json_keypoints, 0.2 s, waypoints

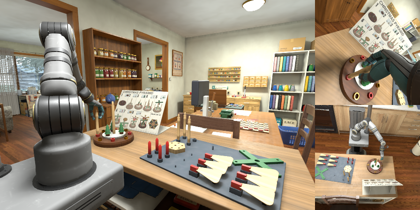R 411 351 978, 1 0 -100, 100 -1 1, 26, tips 13 20 105, 20 58 106, 5 58 106. Base. Camera -141 -425 1190, 82 54 -16, 55 -83 0
{"arm": {"points": [408.9, 351.2, 1097.9, 387.6, 351.3, 977.6, 433.7, 351.0, 978.3], "thumb": [12.5, 19.7, 104.9], "index": [20.0, 58.5, 105.6], "middle": [5.0, 58.3, 105.8]}, "base": [0.0, 0.0, 0.000]}

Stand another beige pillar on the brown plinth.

{"arm": {"points": [408.9, 352.6, 1112.7, 387.5, 351.5, 992.4, 433.8, 350.8, 993.1], "thumb": [12.6, 19.4, 104.9], "index": [20.0, 58.6, 105.6], "middle": [5.0, 57.6, 105.8]}, "base": [0.0, -0.1, 0.000]}
